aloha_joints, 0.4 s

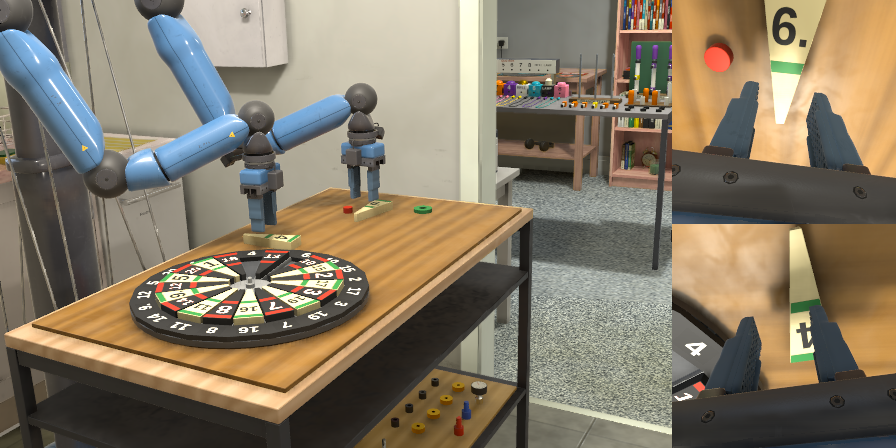R joints -43 19 93 0 -112 36, 415 101 67, 0 0 -100, -12 99 0, 43. L joints 22 18 95 1 -113 -120, 500 387 66, 0 -1 -100, 99 -14 0, 42. Torso joints 750. Base. Camera 1438 -1265 569, -50 81 -29, 86 51 -5
[0.392, 0.314, 1.655, 0.009, -1.970, -2.102, 0.45, -0.759, 0.332, 1.631, -0.005, -1.962, 0.633, 0.45, 0.750, 0.000, 0.000, 0.000]

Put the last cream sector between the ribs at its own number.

[0.431, 0.329, 1.599, 0.000, -1.925, -2.066, 0.45, -0.793, 0.355, 1.562, -0.001, -1.914, 0.667, 0.45, 0.750, 0.000, 0.000, 0.000]
